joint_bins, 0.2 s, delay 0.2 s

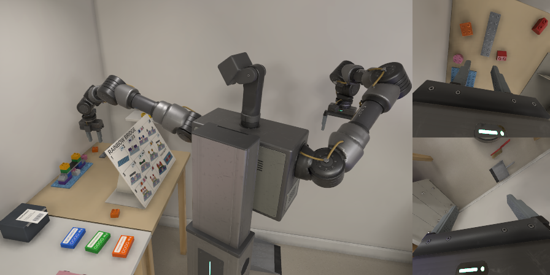R joints 130 18 -122 87 -74 38 153, 563 -205 277, 0 0 -100, 0 100 0, 110. L joints 35 114 -90 56 -41 46 -99, 54 894 117, 12 6 -99, 42 -91 0, 47. Torso joints 669. Base. Camera -767 -365 833, 75 49 -45, 56 -83 1

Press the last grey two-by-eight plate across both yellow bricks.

128 129 128 129 128 128 128 255 140 118 119 124 136 121 134 108 128 128 128 128
